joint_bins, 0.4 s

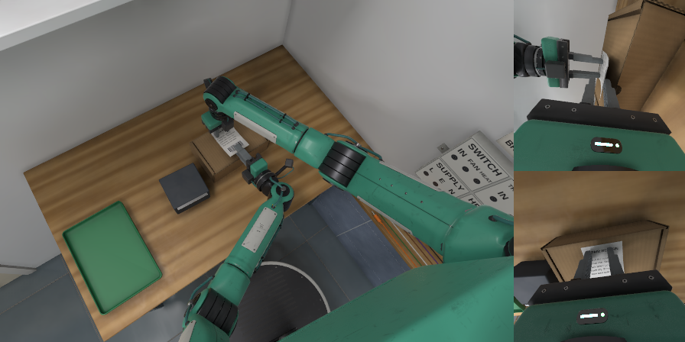R joints 46 -1 -43 47 29 -84 19, 693 -50 940, 2 0 -100, 20 -98 0, 30. L joints 17 -8 -59 61 -73 -66 10, 602 -72 950, 96 20 -18, -18 -4 -98, 16. Torso joints 905. Camera 241 116 1839, 29 -22 -93, -42 -90 8

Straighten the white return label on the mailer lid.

123 138 123 156 133 113 138 70 106 148 133 181 141 124 104 37 128
